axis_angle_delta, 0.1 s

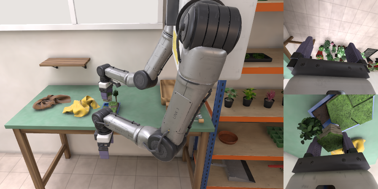R 473 -467 100, 0 0 -100, 29 96 0, 60. L 379 -16 55, 0 0 -100, 0 100 0, 94. Base. Camera 157 697 710, 7 -89 -46, -100 -6 -2

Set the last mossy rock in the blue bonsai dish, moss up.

right position: 0.1 0.0 -1.0; gripper: 4.4
left position: 0.0 0.0 0.0
